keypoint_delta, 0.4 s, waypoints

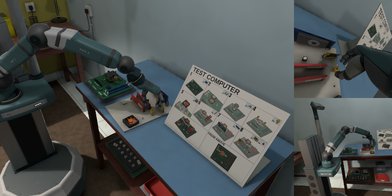R 23 660 852, -1 100 -1, 100 1 -9, 34, tips 15 22 125, 22 71 125, 4 72 125. Base. Camera 735, 0 59 81, 100 0 0

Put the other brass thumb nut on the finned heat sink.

R501500496497501500506500499t500500500i500500500m500500500 B500500501
